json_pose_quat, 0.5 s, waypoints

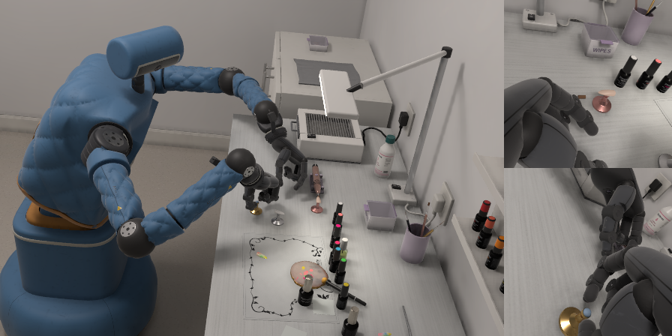R 620 -320 25, 2 5 -100, 64 77 5, 9, tips 17 29 108, 26 64 109, 6 44 74, -13 40 66. L 701 -232 42, -13 -74 -66, -97 -3 23, 16, tips 17 -24 124, 26 -69 125, 6 -44 75, -13 -41 66. Camera 562 -1590 941, 2 85 -53, 100 3 9
{"right": {"position": [0.620, -0.320, 0.025], "rotation": [0.003, 0.341, 0.940, 0.026], "gripper": 0.009, "thumb": [0.017, 0.029, 0.108], "index": [0.026, 0.064, 0.109], "middle": [0.006, 0.044, 0.074], "ring": [-0.013, 0.040, 0.066]}, "left": {"position": [0.701, -0.232, 0.042], "rotation": [0.351, 0.685, -0.603, 0.212], "gripper": 0.016, "thumb": [0.017, -0.024, 0.124], "index": [0.026, -0.069, 0.125], "middle": [0.006, -0.044, 0.075], "ring": [-0.013, -0.041, 0.066]}}

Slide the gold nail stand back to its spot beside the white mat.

{"right": {"position": [0.621, -0.320, 0.023], "gripper": 0.004, "thumb": [0.017, 0.033, 0.108], "index": [0.025, 0.061, 0.109], "middle": [0.006, 0.044, 0.075], "ring": [-0.013, 0.040, 0.067]}, "left": {"thumb": [0.017, -0.024, 0.123], "ring": [-0.013, -0.041, 0.067]}}
